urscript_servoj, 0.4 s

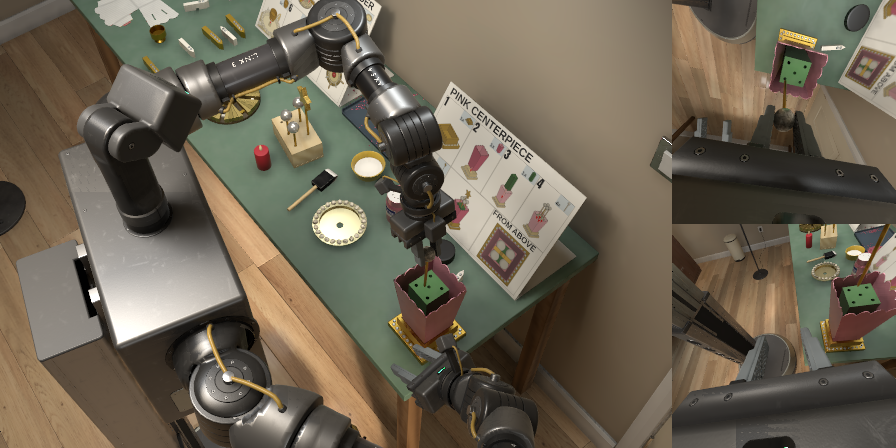R joints 86 53 -123 114 -22 27 -138, 374 -172 270, -26 79 -56, 95 31 0, 45. L joints 97 5 -99 98 -70 3 106, 483 -25 344, 4 -19 -98, 98 20 0, 26. Torso joints 930. Base. Camera 90 -694 1565, 18 54 -82, 92 -40 -6
servoj([1.4928, 0.9270, -2.1440, 1.9907, -0.3757, 0.4731, -2.4061]) # right
rq_move(151) # right
servoj([1.6929, 0.0847, -1.7201, 1.7183, -1.2280, 0.0453, 1.8452]) # left
rq_move(196) # left
set_torso([0.930])
set_base([0.000, 0.000, 0.0000])

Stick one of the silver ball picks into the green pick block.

servoj([1.4925, 0.9287, -2.1446, 1.9894, -0.3753, 0.4756, -2.4083]) # right
servoj([1.6898, 0.0671, -1.7188, 1.7005, -1.2262, 0.0419, 1.8452]) # left
rq_move(204) # left
set_base([0.000, 0.000, -0.0003])
